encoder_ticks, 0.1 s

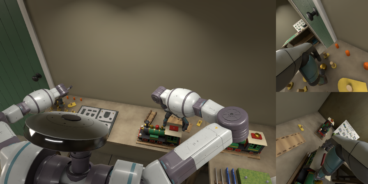R joints 141 51 -123 111 87 -107 140, 624 -352 155, -21 2 -98, 1 -100 -2, 102, tips 22 -2 154, 34 121 155, 9 120 155. L joints 91 63 -74 88 41 -93 105, 754 592 15, 1 4 -100, -18 -98 -4, 20, tips 24 -30 134, 25 -87 135, 8 -54 93. Torso joints 443. Base. Camera -212 -284 1115, 75 15 -64, 21 -98 1
3654,2627,645,3317,3035,829,3642,102,22,-2,154,34,121,155,9,120,155,3082,2764,1211,3053,2511,987,3246,20,24,-30,134,25,-87,135,8,-54,93,443,0,0,2048

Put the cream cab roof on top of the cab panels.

3655,2627,645,3317,3036,829,3641,104,22,-4,154,34,122,155,9,122,155,3072,2761,1210,3049,2505,997,3252,20,24,-30,134,25,-87,135,8,-54,93,443,0,0,2048
